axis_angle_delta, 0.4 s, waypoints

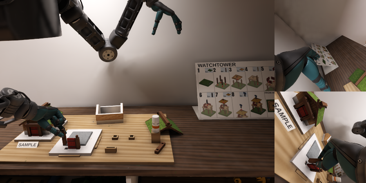R 69 -6 87, 61 -1 -79, 3 100 2, 1, tips 15 34 124, 16 56 126, 7 44 63, -10 42 56. L 487 315 432, 0 0 -100, -100 0 0, 96, tips 15 12 123, 21 -106 124, 4 -106 125, -13 -107 122. Base. Camera 405 -710 456, -6 96 -29, 100 5 -4

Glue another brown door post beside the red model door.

right position: 0.4 -0.7 -0.9; rotation: 0.83 -0.25 -0.50 0.9; gripper: 0.0; thumb: 0.2 1.1 -0.3; index: 0.2 -1.2 -0.4; middle: 0.0 0.0 0.0; ring: 0.0 0.0 0.0
base: 0.0 0.0 0.0
